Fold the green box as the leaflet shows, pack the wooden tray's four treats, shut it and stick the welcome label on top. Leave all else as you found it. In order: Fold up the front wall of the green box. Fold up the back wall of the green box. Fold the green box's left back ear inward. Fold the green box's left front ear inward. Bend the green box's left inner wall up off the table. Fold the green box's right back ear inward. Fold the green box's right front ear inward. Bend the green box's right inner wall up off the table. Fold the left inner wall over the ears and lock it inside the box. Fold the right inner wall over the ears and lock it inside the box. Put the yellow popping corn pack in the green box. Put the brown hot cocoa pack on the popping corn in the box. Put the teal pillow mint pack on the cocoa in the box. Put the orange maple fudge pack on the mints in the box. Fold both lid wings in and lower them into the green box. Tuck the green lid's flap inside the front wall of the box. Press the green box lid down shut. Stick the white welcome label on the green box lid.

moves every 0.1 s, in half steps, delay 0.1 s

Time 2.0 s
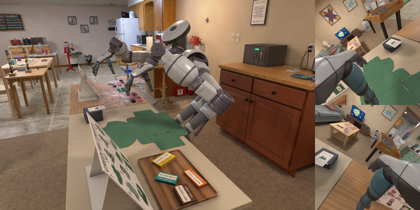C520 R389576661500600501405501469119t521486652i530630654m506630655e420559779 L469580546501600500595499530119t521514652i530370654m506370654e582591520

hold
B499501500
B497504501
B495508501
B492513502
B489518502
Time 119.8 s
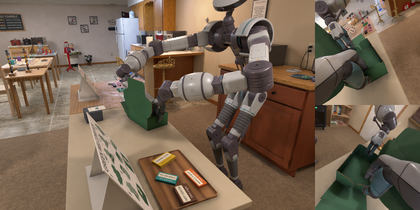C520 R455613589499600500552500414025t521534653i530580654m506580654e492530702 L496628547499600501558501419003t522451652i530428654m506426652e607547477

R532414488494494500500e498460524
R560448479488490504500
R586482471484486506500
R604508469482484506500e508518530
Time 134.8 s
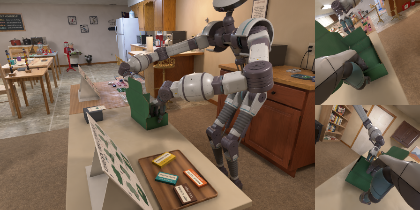C520 R460610608514596474547471417076t521509653i530606655m506606655e504547726 L496629547499600500558501418004t521449650i529427654m506423653e607547477

R531538444494500496500t500503500i500498500m500498500e498524474
R525552452496500498500t500505500i500498500
R518550462504500502500t501512500i500494500m500495500
R512542474512500506500t501522498i499487499m500492499
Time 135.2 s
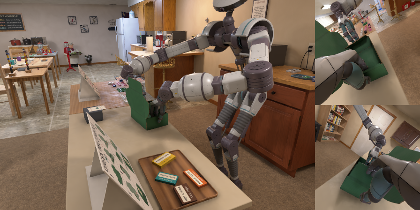C520 R466616598515595473547469417069t521513653i530602654m506603654e503552720 L496629547499600500558501418004t521449650i529427654m506423653e607547477

R506532486516500510500t501521498i500486499m500492499
R502528492518502510500t499495500i500502500m500499500
R500524494518502510500t499490501i500504501m500500501
R500518492516500510500t499491501i500503501m500499501
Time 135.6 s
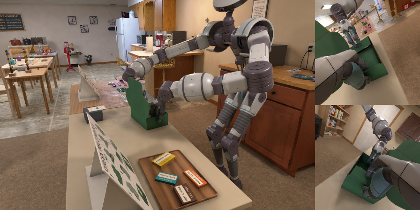C520 R467622596510598483548481414049t521526653i530594654m506597654e501550717 L496629547499600500558501418004t521449650i529427654m506423653e607547477

R502514492516498508500t500500501i500498500m500497500e488476484
R500512494516500508500t501503500m500501500
R500512496516500508500t501507499i500497499m500501500
R500512496514500508500
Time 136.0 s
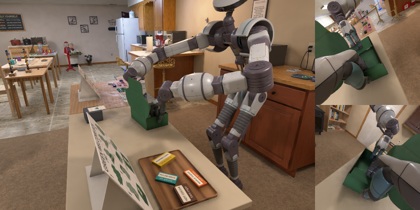C520 R467625595504600494549493413051t521523653i530594654m506596654e499546714 L496629547499600500558501418004t521449650i529427654m506423653e607547477

R500510496514500508500m500499500
R498510498514500508500t500501500
R496510500512500506500
R496512502
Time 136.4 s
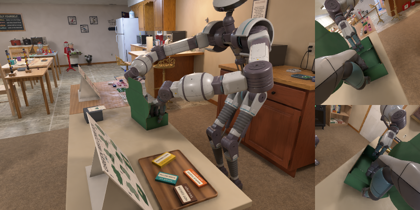C520 R467626595498600503549504413046t522528653i530592654m506596654e497543711 L496629547499600500558501418004t521449650i529427654m506423653e607547477

R496510504t500502500i500497500m500497500
R494510504
R494510504498500500500t500502500
R494510504496500498500t500502500i500497500m500498500
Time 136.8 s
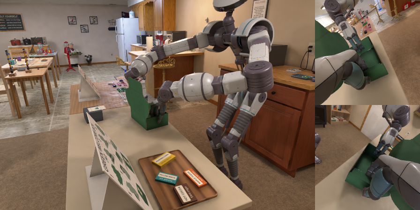C520 R467627596497600505549505413043t522529653i530591654m506594654e498544711 L496629547499600500558501418004t521449650i529427654m506423653e607547477

R494508506496500498500t500502500m500498500
R494508508496500498500t500502500i500497500m500498500
R494506506496500496500t500502500m500498500
R492504506494500496500t500502500i500496500m500498500
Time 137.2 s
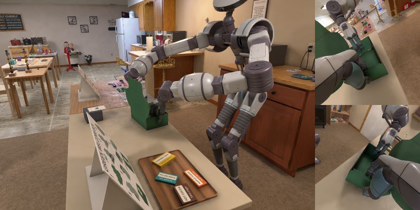C520 R467628597499600502549502413039t522531653i530590654m506592654e499545713 L496629547499600500558501418004t521449650i529427654m506423653e607547477

R492504506494500496500m500498500
R492504508494500496500t499502500i500495500m500498500
R494504506496500498500m500497499
Rt500502499i500494499
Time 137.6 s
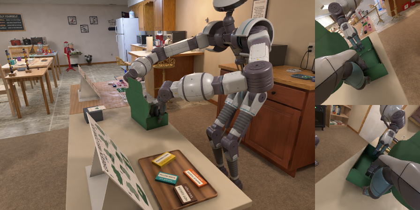C520 R466629597502600498549497413037t522533653i530590655m506591654e499547714 L496629547499600500558501418004t521449650i529427654m506423653e607547477

R496500502t500502500m500497500
hold
Rt500501500m500498500
Ri500495499m500497499
